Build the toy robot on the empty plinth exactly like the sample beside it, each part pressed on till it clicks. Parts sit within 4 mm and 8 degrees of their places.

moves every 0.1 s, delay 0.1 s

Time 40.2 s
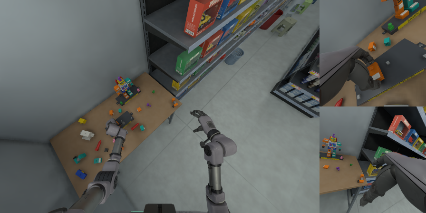C566 R554662293471590531493465593096t515488623i526605624m505606625r484606622l460602603e562650178 L404734307501600500568499427051t515486624i523420625m505420625r488457556l472460551e436652217 E500566

L501504500
L500504500
L500504499
hold
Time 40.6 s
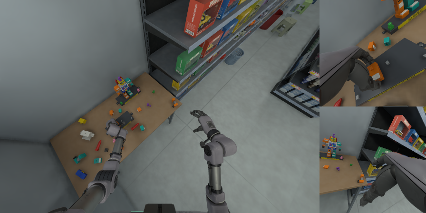C566 R554662293471590531493465593096t515488623i526605624m505606625r484606622l460602603e562650178 L404735307500600500569500427051t514487624i523421625m505421625r488457556l472460551e436652218 E500566

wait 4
L500505499
L500506500t503484499m500506499
L500506500
hold
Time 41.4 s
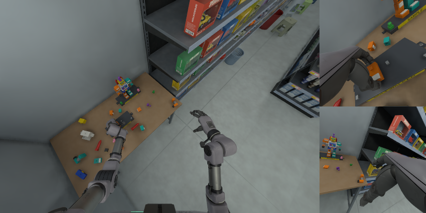C566 R554662293471590531493465593096t515488623i526605624m505606625r484606622l460602603e562650178 L404736307500600500569499427051t515488624i523421625m505421625r488457556l472460551e436652218 E500566

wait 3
Lt500492500i500503500m500503500
Lt500500499i500501500m500501500
L500501500t500501500i500499500m500499500
hold
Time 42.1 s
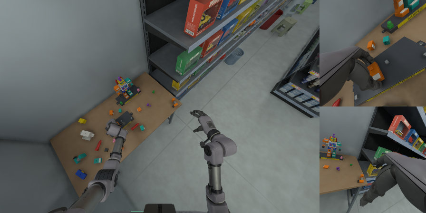C566 R554662293471590531493465593096t515488623i526605624m505606625r484606622l460602603e562650178 L404736308501600500569499427053t515489624i523421625m505421625r488457556l472460551e436652219 E500566

Lt501500500i500499500m500499500
Li500498500m500498500
Lt500504500i500495500m500494500
Lm500492500r500502504l500501504
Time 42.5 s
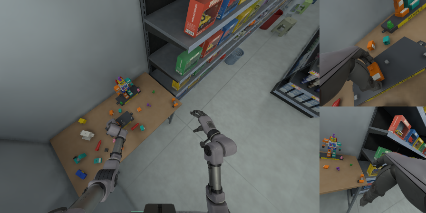C566 R554662293471590531493465593096t515488623i526605624m505606625r484606622l460602603e562650178 L404736307500600500569500427055t516490624i524419625m505420625r488457556l472460551e436652219 E500566

Lt499502500i500496500m500493500r500503506
Lm500495500r500503507l500501505
L500495500t500502500i500497500m500494500r500501505l500501504
L501486499t500502500m500495501r500500504l500501504
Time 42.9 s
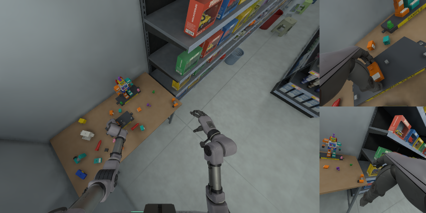C566 R554662293471590531493465593096t515488623i526605624m505606625r484606622l460602603e562650178 L404736307500600500569499427065t515493624i524414625m505412625r489460563l473461556e436652218 E500566

L506481496m500500501
L513480492m500503500
L517486490
L516492491
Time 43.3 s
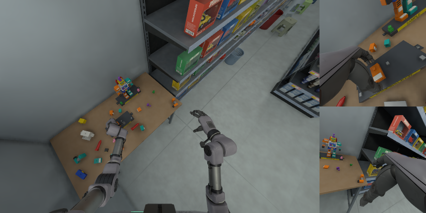C566 R554662293471590531493465593096t515488623i526605624m505606625r484606622l460602603e562650178 L408729305501600500569500427068t515495624i524412625m505411625r489460566l473462559e439653211 E500566

L511496494
L506499497
hold
hold
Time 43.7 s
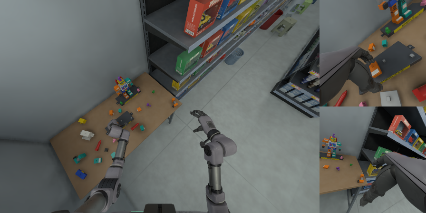C566 R554662293471590531493465593096t515488623i526605624m505606625r484606622l460602603e562650178 L412727303500600500569500427068t515495624i524412625m505411625r489460566l473462559e441653209 E500566

hold
hold
L500504500
L500508500
L500509499
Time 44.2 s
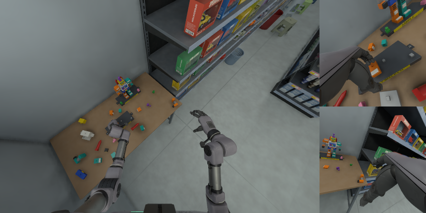C566 R554662293471590531493465593096t515488623i526605624m505606625r484606622l460602603e562650178 L412729303500600500569499427068t515495624i524412625m505411625r489460566l473462559e441653209 E500566

L500509498499500499500
L500509497498500498500
L501512495497500497500m500500501
L502516492496500496500
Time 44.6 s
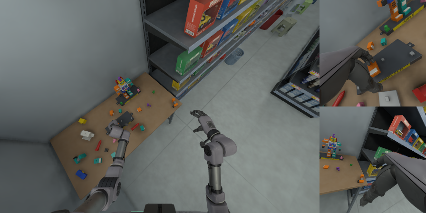C566 R554662293471590532493465593096t515488623i526605624m505606625r484606622l460602603e562650178 L411731303501600499568498427067t515495624i524412625m505413623r489460566l473462559e441653210 E500566

L503519490496499496500m500498503
L504521488495499496500m500496504
L505522486495499495500m500495506
L505522485m500494506
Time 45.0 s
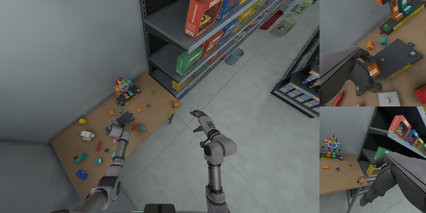C566 R554663294471590532493465593096t515488623i526605624m505606625r484606622l460602603e562650178 L411732304502600499568498427066t515495624i524412625m505415621r489460566l473462559e440653211 E500566

Lm500493507
L505516488496500497500m500492508
L505508491497500498500m500491508
L504502494499500499500m500491507
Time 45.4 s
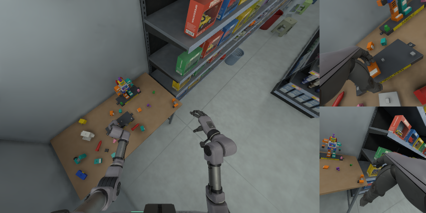C566 R554663293471590531493465593096t515488623i526605624m505606625r484606622l460602603e562650178 L411731303500600500568500427066t515495624i524412625m505414625r489460566l473462559e441653210 E500566

L502497498500500499500
L500494500m500493502
L499492502499499499500
L500493501m500503497
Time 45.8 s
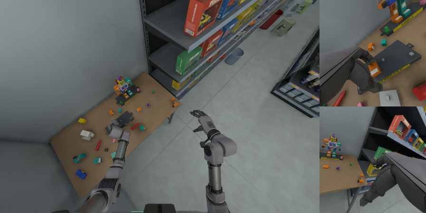C566 R554662293471590531493465593096t515488623i526605624m505606625r484606622l460602603e562650178 L412728303500600500568500427070t515495624i524412625m505406629r489460566l473462559e441653209 E500566

Lm500505497
Lm500504497
hold
hold
hold
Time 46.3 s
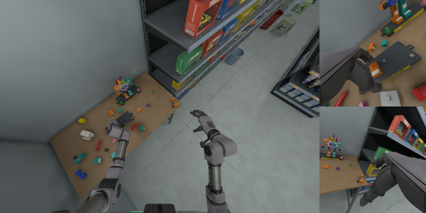C566 R554662293471590531493465593096t515488623i526605624m505606625r484606622l460602603e562650178 L412727303500600500569500427068t515495624i524412625m505411625r489460566l473462559e441653209 E500566

hold
L489500481500493500500t500502500i500498500m500498500
L478500460500485500500
L472500447500481500500i500498500
L473499450500481500500
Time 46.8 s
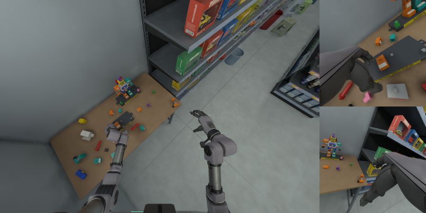C566 R554662293471590531493465594096t515488623i526605624m505606625r484606622l460602603e562650179 L405727290500600500580500440071t515496624i524410625m505410625r489460566l473462559e437653199 E500566

L473499451500481500500
L473500449500481500500
L473500448500481500500
L473499450500481501500
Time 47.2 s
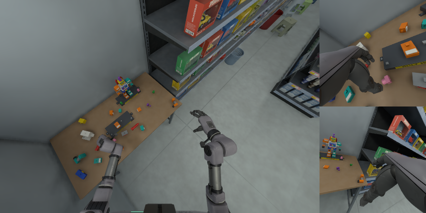C566 R554662293471590531493465594096t515488623i526605624m505606625r484606622l460602603e562650178 L395727272501600501592500461072t515496624i524410625m505410625r489460566l473462559e432651187 E500566

L473499451499481501500
L473500451499481500500
L474500451500481500500
L474500450500481500500
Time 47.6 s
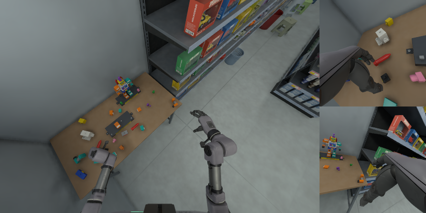C566 R554662293471590531493465593096t515488623i526605624m505606625r484606622l460602603e562650178 L382726248500600501600500491072t515496624i524410625m505410625r489460566l473462559e422644172 E500566

L476503455499483500500
L480506463499486500500
L488510477500491500500
L495512489
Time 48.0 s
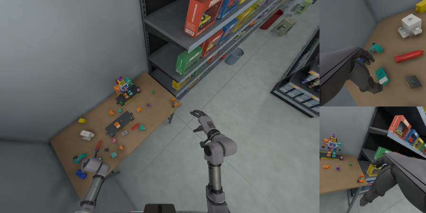C566 R554662293471590531493465593096t515488623i526605624m505606625r484606622l460602603e562650178 L374728234500600501599500510072t515496624i524410625m505410625r489460566l473462559e416640166 E500566

L500508498500499500500
hold
hold
hold
